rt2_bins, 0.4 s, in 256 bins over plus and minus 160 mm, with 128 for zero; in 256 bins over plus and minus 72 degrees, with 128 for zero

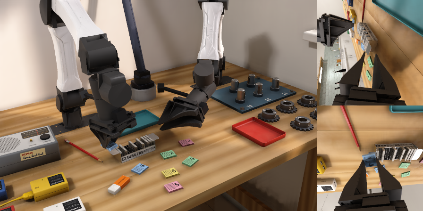R 314 -290 859, 10 11 -99, -23 97 9, 27. L 299 -110 847, 25 -87 -42, -10 41 -91, 24. Camera 1063 -596 1347, -76 48 -44, 54 84 -3

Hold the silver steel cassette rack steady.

0 129 128 126 128 128 128 172 129 126 128 128 128 128 173
